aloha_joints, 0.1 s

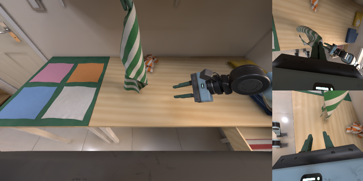R joints 120 73 -98 130 95 -40 -47, 446 -188 973, 32 65 -69, 90 1 43, 36. L joints 146 18 -81 71 113 -90 53, 546 26 1257, 20 -38 -90, -16 -92 35, 3. Torso joints 405. Base. Head 0 52. Camera 190 0 1304, 62 0 -78, 0 -100 0
[2.555, 0.320, -1.411, 1.240, 1.980, -1.566, 0.926, 0.02, 2.103, 1.282, -1.715, 2.275, 1.665, -0.697, -0.817, 0.32, 0.405, 0.000, 0.000, 0.000, 0.000, 0.899]

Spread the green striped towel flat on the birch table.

[2.581, 0.308, -1.455, 1.222, 2.011, -1.560, 1.037, 0.00, 2.101, 1.282, -1.716, 2.274, 1.665, -0.696, -0.819, 0.32, 0.406, 0.000, 0.000, 0.000, -0.001, 0.899]
